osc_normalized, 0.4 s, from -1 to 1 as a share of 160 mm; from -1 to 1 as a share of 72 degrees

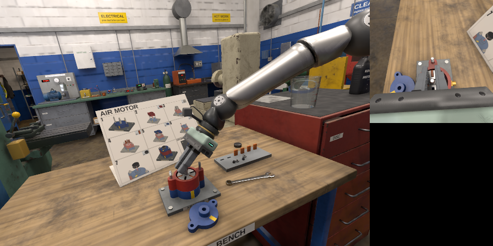R 598 -341 104, 69 17 -70, 24 -97 0, 14. Base. Camera 623 102 377, -11 -95 -29, -98 15 -11

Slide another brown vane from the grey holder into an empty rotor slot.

[-0.311, -0.178, 0.151, 0.001, -0.010, -0.001, 0.70, 0.000, 0.000, 0.000]
